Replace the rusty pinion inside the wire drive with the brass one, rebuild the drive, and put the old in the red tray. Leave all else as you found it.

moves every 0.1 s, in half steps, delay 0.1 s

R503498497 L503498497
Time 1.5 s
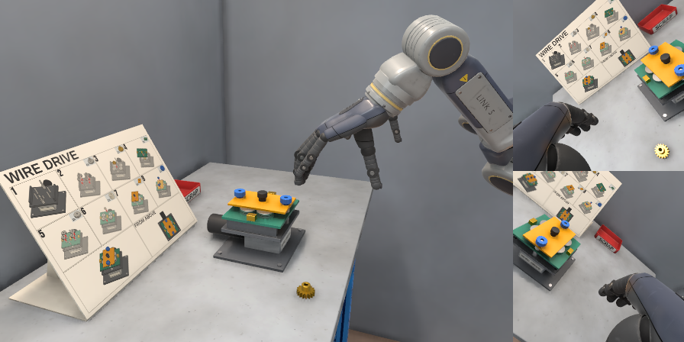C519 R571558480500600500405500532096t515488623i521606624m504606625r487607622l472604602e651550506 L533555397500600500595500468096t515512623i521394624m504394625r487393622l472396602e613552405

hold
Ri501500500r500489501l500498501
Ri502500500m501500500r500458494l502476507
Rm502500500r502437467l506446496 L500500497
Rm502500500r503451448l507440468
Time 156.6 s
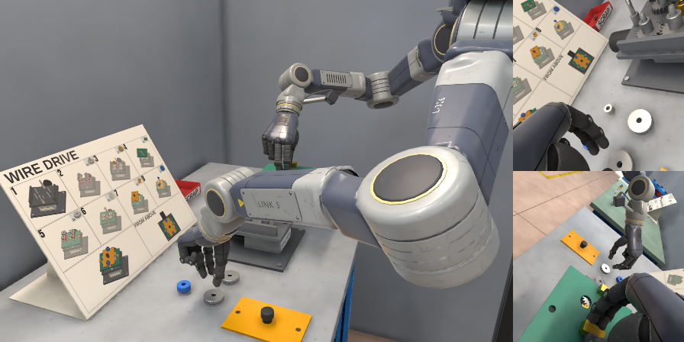C519 R513577470500600497464497407009t515535624i523558625m507559625r490542556l478542551e584537533 L479609407500600500556500417022t515472624i523434626m506434625r490460566l478461560e537537324

R450512454e443498466
R473524476e471506476
R491516492e489506488
R500504500e497502497
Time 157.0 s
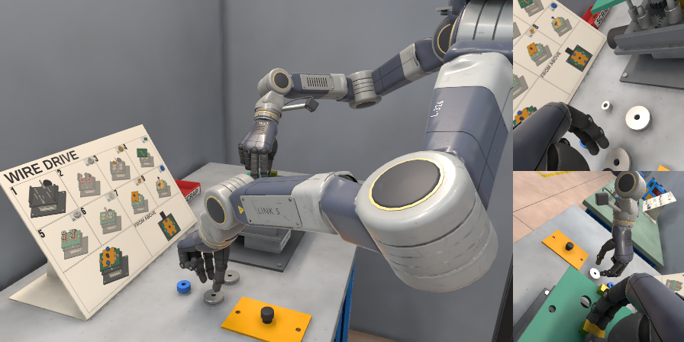C519 R503581461499600497464497407009t515535624i523558625m507559625r490542556l478542551e576537528 L479609407500600500556500417022t515472624i523434626m506434625r490460566l478461560e537537324

R503498503
hold
hold
hold
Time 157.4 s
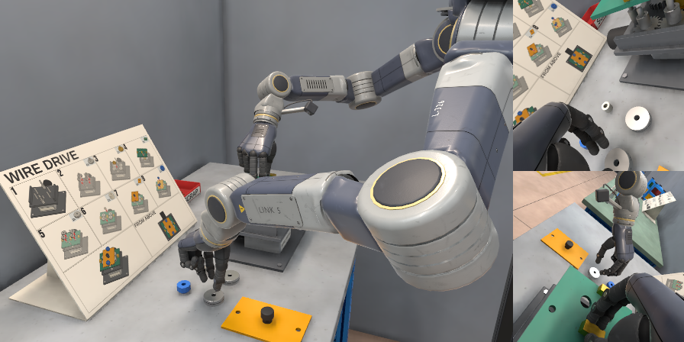C519 R503581461499600497464497407009t515535624i523558625m507559625r490542556l478542551e576537528 L479609407500600500556500417022t515472624i523434626m506434625r490460566l478461560e537537324

hold
R503498503
hold
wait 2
R504498498497500503500 L503518503t500509500i500492499m500492500
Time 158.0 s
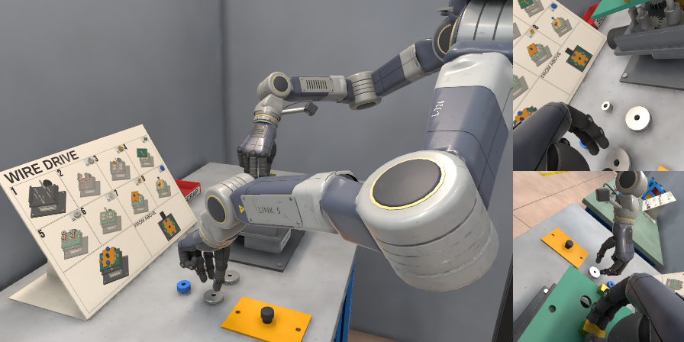C519 R503581461499600497464497407009t515535624i523558625m507559625r490542556l478542551e576537528 L479609407500600500556500417022t515472624i523434626m506434625r490460566l478461560e537537324

R504500498495500503500 L505538504t500512500i500488499m500488500
R503504500 L504540501i500490500
R502508501499500502500 L503530500e497510510
R503510500 L503516500m500499500
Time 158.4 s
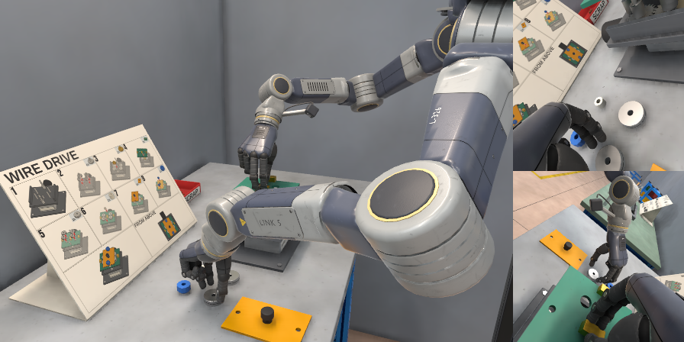C519 R503583461497600494464494407009t515535624i523558625m507559625r490542556l478542551e578539528 L479617407500600500556500417045t514483624i523423625m506423625r490460566l478461560e537540326

R504508501
R504504501
R503498500
hold
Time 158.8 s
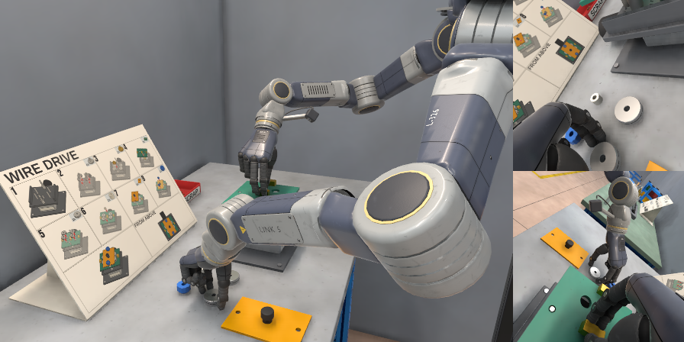C519 R503585461497600494464494407009t515535624i523558625m507559625r490542556l478542551e578540528 L479618407500600500556500417046t514483624i523423626m506423625r490460566l478461560e537540326

hold
Rt503521492m498489495r500501500
hold
hold
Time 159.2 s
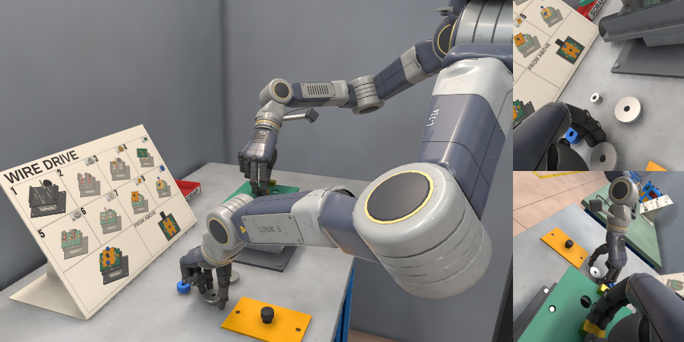C519 R503585461497600494464494407009t515535624i523558625m506559625r490543556l478542551e578540528 L479618407500600500556500417046t514483624i523423625m506423625r490460566l478461560e537540326

L503498503
hold
hold
L503498500
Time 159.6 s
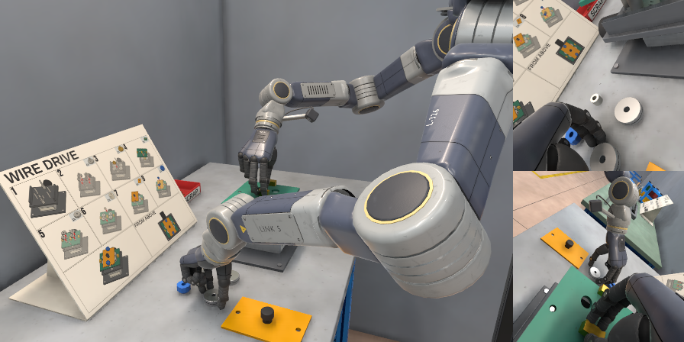C519 R503585461497600494464494407009t515535624i523558625m505558625r490543556l478542551e578540528 L479618407500600500556500417046t514483624i523423626m506423625r490460566l478461560e537541326

hold
R503500500
R503506500
R503512500
R503514500
R503510500
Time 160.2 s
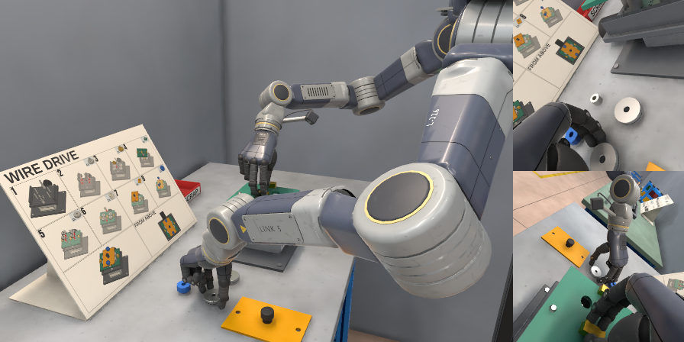C519 R503587461497600494464494407009t515535624i523558625m505558625r490543556l478542551e579541527 L479618407500600500556500417046t514483624i523423626m506423625r490460566l478461560e537541326

hold
hold
R504498501
hold
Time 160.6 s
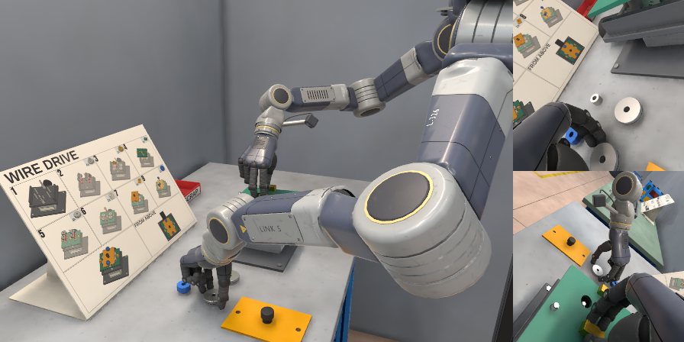C519 R503588461497600494464494407009t515535624i523558625m505558625r490543556l478542551e579542527 L479618407500600500556500417046t514483624i523423626m506423625r490460566l478461560e537540326

R503498500500498500500
hold
R503498503
R503498505
